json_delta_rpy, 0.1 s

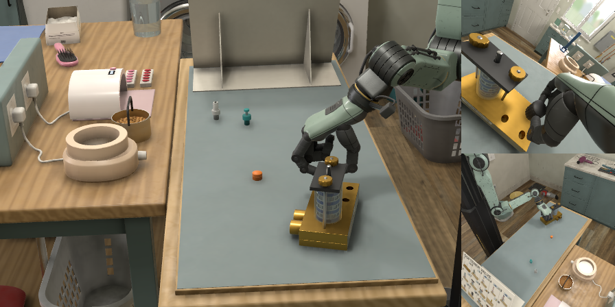R 474 179 75, 0 2 -100, 91 -42 -1, 19, tips 22 30 130, 23 81 131, 8 53 85, -14 50 75. Base. Camera 1059 1447 808, -26 -86 -44, -95 31 -3

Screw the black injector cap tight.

{"arm": {"grip": 0.19, "thumb": {"thumb_x": -3.3, "thumb_y": 0.3, "thumb_z": -0.1}, "index": {"index_x": 3.3, "index_y": -0.2, "index_z": -0.4}}}
